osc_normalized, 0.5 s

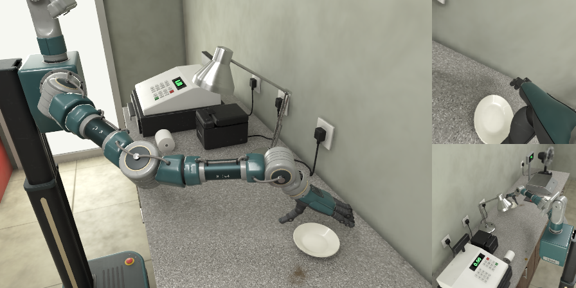R 647 -595 75, 3 1 -100, 96 -29 2, 96, tips 15 -36 106, 21 130 107, 4 130 108, -13 131 104, -30 123 86. Camera 219 -1109 679, 26 82 -50, 95 -31 -2

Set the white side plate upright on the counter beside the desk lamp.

[0.060, -0.015, -0.031, 0.003, 0.010, -0.065, -1.00, 0.000, 0.000, 0.000, 0.000, 0.000, 0.000, 0.000, 0.000, 0.000, 0.000, 0.000, 0.000, 0.000, 0.000, 0.000]
